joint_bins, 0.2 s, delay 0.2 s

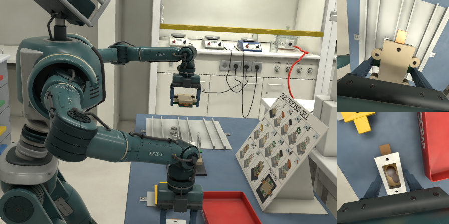R joints 66 86 -87 116 80 -72 -52, 340 -405 18, 0 1 -100, 99 -13 0, 60. L joints 82 57 -77 87 -94 96 -67, 504 345 139, 0 -1 -100, 99 -13 0, 95. Torso joints 382. Base. Camera 128 -1343 619, 17 94 -29, 99 -16 5

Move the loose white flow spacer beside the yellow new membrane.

130 130 130 130 130 125 128 105 128 128 128 128 128 128 128 197 128 128 128 128
